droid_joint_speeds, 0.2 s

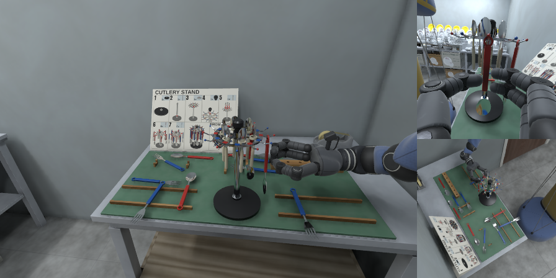R joints 54 65 -108 77 23 79 150, 608 -403 177, -5 100 -2, 100 5 1, 13, tips 0 -18 158, 15 17 160, -15 17 161. Torso joints 895. Base. Camera 76 -320 504, 88 16 -44, 15 -99 -5

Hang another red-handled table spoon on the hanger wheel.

[0.18, -0.03, -0.18, -0.26, 0.02, 0.14, -0.24, 0.91, 0.000, 0.000, 0.000, 0.000, 0.000, 0.000, 0.000, 0.000, 0.000, 0.000, 0.000, 0.000, 0.00]
